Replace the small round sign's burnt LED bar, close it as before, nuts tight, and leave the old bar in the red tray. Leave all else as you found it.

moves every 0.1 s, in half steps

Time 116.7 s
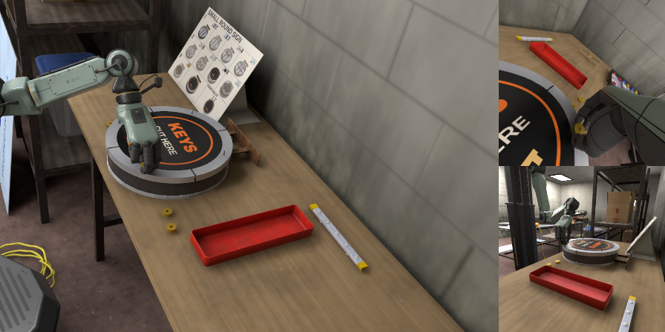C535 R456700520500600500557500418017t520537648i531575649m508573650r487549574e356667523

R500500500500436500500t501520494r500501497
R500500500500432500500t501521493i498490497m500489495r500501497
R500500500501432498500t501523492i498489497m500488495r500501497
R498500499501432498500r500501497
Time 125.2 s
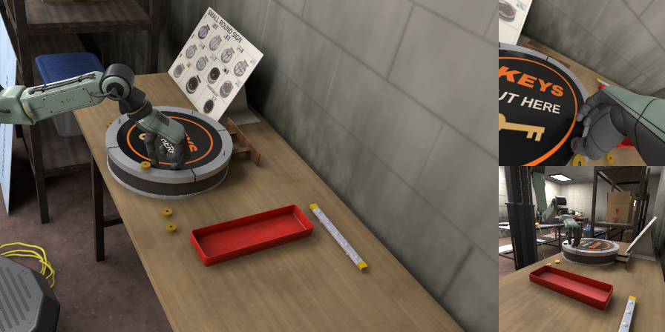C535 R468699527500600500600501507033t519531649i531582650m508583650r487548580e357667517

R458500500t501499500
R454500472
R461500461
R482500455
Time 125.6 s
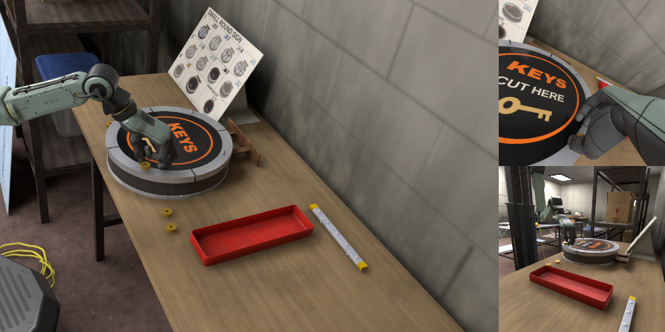C535 R460699523500600500600500506032t526532649i531582650m508583650r487548580e348669517

R506500452t492498500
R530500461t492502499
R548500481t494506499
R547500510t498507499
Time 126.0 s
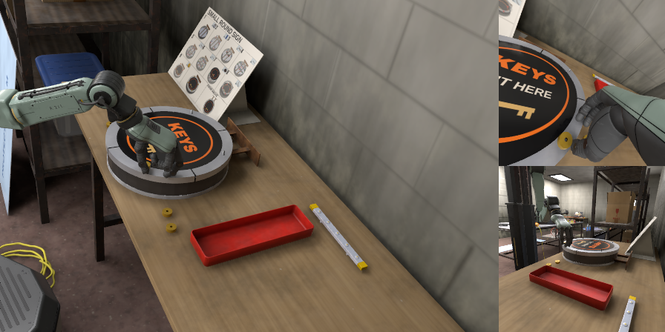C535 R466699516499600500600501506034t517529649i531582650m508583650r487548580e353668515

R534500533t500504500
R514498550t502501500
R498498562t503499500
R478500539
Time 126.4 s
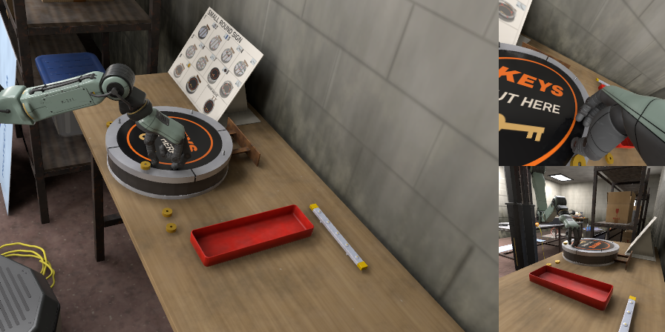C535 R468699527500600500600500507033t519531648i531582650m508583650r487548580e357667517

R458500500
R454500472
R462500459
R482502455
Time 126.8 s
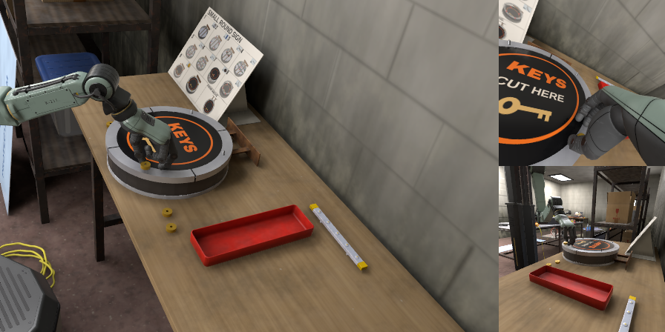C535 R460699523500600500600500506031t526532648i531582650m508583650r487548580e348669517

R506502452t492497501
R530500461t491502500
R548500479t493506499
R546500507t497507499
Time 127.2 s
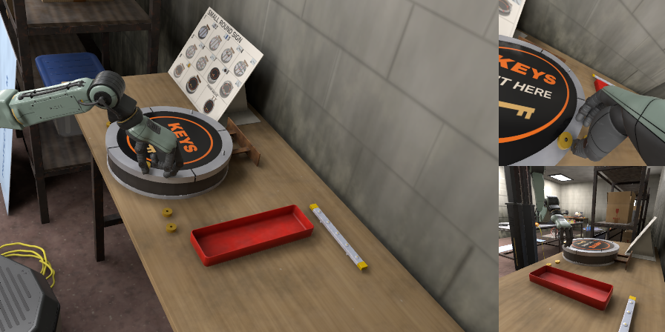C535 R466699516499600500600501506035t516529649i531582650m508583650r487548580e353668515

R532498533t501504499
R514498552t503501500
R498498562
R478500539t502499500
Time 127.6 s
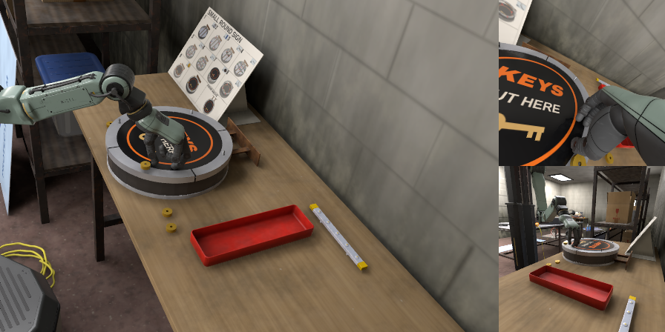C535 R468699527500600500600500507033t519531649i531582650m508583650r487548580e357667517

R458500500t501499500
R447500469
R446498457
R461500463
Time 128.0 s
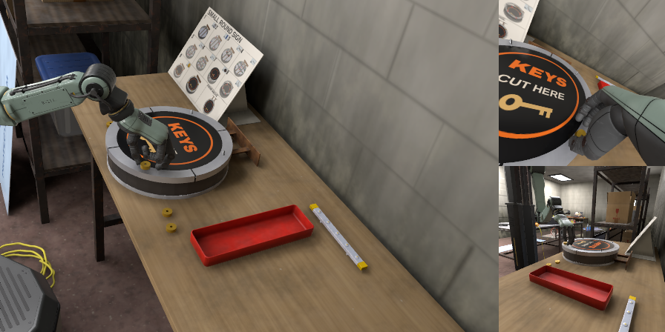C535 R457699521500600500600500506033t522530649i531582650m508583650r487548580e347669517

R485500481t495499500
hold
hold
R517502486t501500500
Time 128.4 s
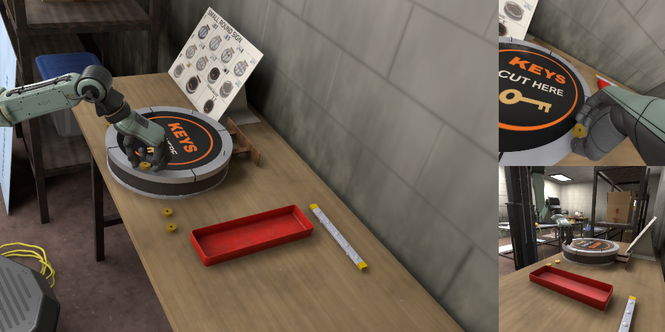C535 R456699520500600500600500506033t519530649i531582650m508583650r487548580e345670516

R535500473
R547500476
R550500494
R540500518t501505500
